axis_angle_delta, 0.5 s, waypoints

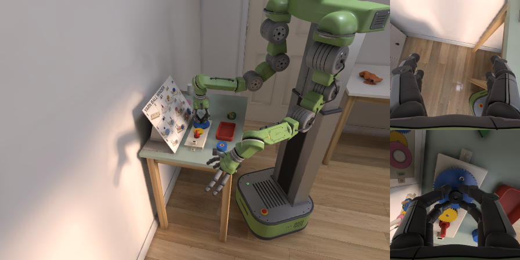R 471 -227 60, 0 0 -100, -98 20 0, 11, tips 19 -13 147, 18 14 147, -18 15 146, -18 -15 146. L 578 288 124, 56 -21 -80, -34 -94 0, 126, tips 18 74 147, 18 -74 147, -18 -74 147, -18 74 147. Base. Camera 811 953 902, -20 -78 -60, -96 27 -3

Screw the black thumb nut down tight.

right position: -0.1 0.1 -0.3; rotation: 0.00 0.01 -1.00 11.6; gripper: 0.0; thumb: 0.0 1.4 -0.5; index: 0.0 -1.8 -0.8; middle: 0.0 -1.8 -0.7; ring: 0.0 1.8 -0.7
left rotation: -0.94 0.34 -0.05 0.1; thumb: 0.0 0.0 0.0; index: 0.0 0.0 0.0; middle: 0.0 0.0 0.0; ring: 0.0 0.0 0.0
